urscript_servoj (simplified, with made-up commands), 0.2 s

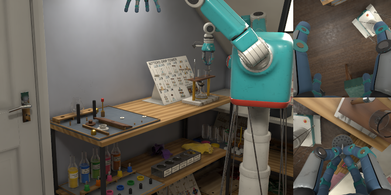R joints 35 112 -40 110 -72 79 -36, 331 -529 1130, 1 -1 -100, -63 -78 0, 8, tips 0 -10 123, 11 0 123, 0 12 123, -11 0 123. L joints 138 34 -136 28 -25 115 -78, 503 239 1465, 0 0 -100, 0 -100 0, 126, tips 0 73 123, 73 0 123, 0 -73 123, -73 0 123. Torso joints 559. Base. Camera -26 1848 1493, 29 -93 -24, -95 -30 0
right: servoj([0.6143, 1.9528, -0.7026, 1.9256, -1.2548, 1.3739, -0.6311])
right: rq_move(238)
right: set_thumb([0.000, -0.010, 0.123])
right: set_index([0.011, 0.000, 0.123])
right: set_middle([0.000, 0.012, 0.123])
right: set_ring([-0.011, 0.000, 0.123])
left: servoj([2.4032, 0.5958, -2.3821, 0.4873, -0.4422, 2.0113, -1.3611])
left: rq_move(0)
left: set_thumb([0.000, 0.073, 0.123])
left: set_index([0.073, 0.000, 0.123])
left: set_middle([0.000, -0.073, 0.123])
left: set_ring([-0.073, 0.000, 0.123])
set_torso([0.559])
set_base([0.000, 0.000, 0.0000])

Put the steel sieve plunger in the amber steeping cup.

right: servoj([0.6160, 1.9865, -0.7047, 1.8171, -1.2007, 1.4125, -0.7662])
right: rq_move(255)
right: set_thumb([-0.001, 0.002, 0.116])
right: set_index([-0.004, 0.002, 0.114])
right: set_middle([-0.003, -0.004, 0.115])
right: set_ring([0.000, 0.002, 0.118])
left: servoj([2.3997, 0.5922, -2.3818, 0.4785, -0.4421, 2.0144, -1.3629])
